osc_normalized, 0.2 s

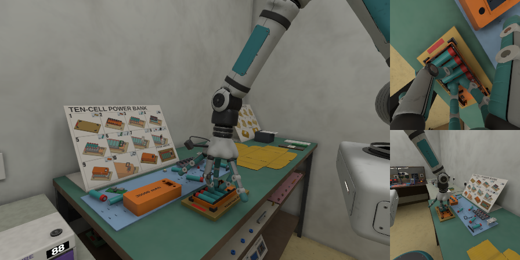R 454 35 48, 1 14 -99, -13 -98 -14, 22, tips 0 -22 147, 113 -37 129, 11 13 145, -12 13 145, -108 -35 134. Base. Camera 221 526 305, 53 -83 -16, -84 -54 3

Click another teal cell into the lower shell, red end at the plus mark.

[-0.001, 0.000, -0.005, 0.000, 0.000, 0.000, 0.64, 0.000, 0.000, 0.000, 0.000, 0.000, 0.000, 0.006, 0.009, 0.006, -0.001, 0.011, 0.011, 0.000, 0.000, 0.000, 0.000, 0.000, 0.000]
